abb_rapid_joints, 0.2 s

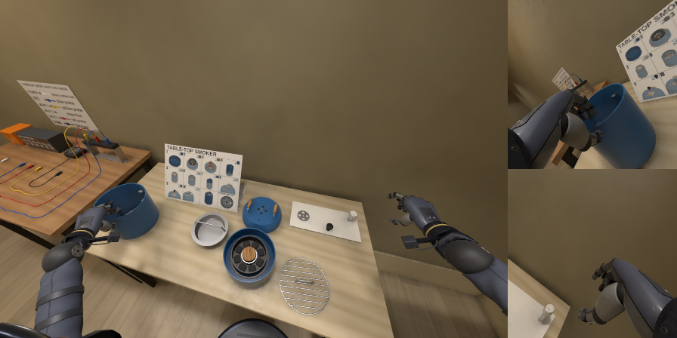R joints -26 65 9 113 6 -19 60, 521 -437 261, 57 0 -82, 82 1 57, 42, tips 15 8 125, 15 86 125, 6 44 74, -10 40 66, -21 40 59. L joints -16 17 42 105 37 -37 -14, 427 581 184, 47 22 -86, -77 -37 -52, 31, tips 14 -24 124, 21 -70 125, 4 -70 125, -12 -70 121, -28 -72 109. Torso joints 804. Base. Head 6 43. Camera 133 8 762, 73 7 -68, 10 -99 0
T_ROB_R: MoveAbsJ [-26.5,64.8,9.3,112.9,5.7,-19.1,59.5], vmax, fine, tool0;
T_ROB_R: g_MoveTo 42.0;
T_ROB_R: Set_thumb [15.2,7.6,124.6];
T_ROB_R: Set_index [14.8,85.5,125.4];
T_ROB_R: Set_middle [6.2,43.7,73.8];
T_ROB_R: Set_ring [-9.7,40.4,65.8];
T_ROB_R: Set_little [-21.1,39.5,59.2];
T_ROB_L: MoveAbsJ [-15.6,17.1,42.5,105.4,37.1,-36.5,-14.0], vmax, fine, tool0;
T_ROB_L: g_MoveTo 31.1;
T_ROB_L: Set_thumb [14.5,-23.7,124.1];
T_ROB_L: Set_index [20.6,-69.7,125.1];
T_ROB_L: Set_middle [3.9,-69.9,125.3];
T_ROB_L: Set_ring [-12.3,-70.4,121.5];
T_ROB_L: Set_little [-27.8,-72.3,109.4];
Set_torso [804.3];
Set_base [0.0,0.0,0.0];
Set_head [5.8,42.6];

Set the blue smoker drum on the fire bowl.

T_ROB_R: g_MoveTo 42.1;
T_ROB_R: Set_thumb [15.2,7.0,124.6];
T_ROB_R: Set_index [14.9,85.7,125.5];
T_ROB_R: Set_middle [6.2,43.7,73.9];
T_ROB_R: Set_ring [-9.8,40.4,65.9];
T_ROB_R: Set_little [-21.2,39.6,58.5];
T_ROB_L: MoveAbsJ [-16.3,16.9,40.3,100.7,38.9,-30.9,-16.6], vmax, fine, tool0;
T_ROB_L: g_MoveTo 31.4;
T_ROB_L: Set_thumb [14.6,-23.5,124.2];
T_ROB_L: Set_index [20.6,-69.8,125.1];
T_ROB_L: Set_middle [3.9,-70.1,125.6];
T_ROB_L: Set_ring [-12.4,-70.8,121.5];
T_ROB_L: Set_little [-27.7,-72.1,109.4];
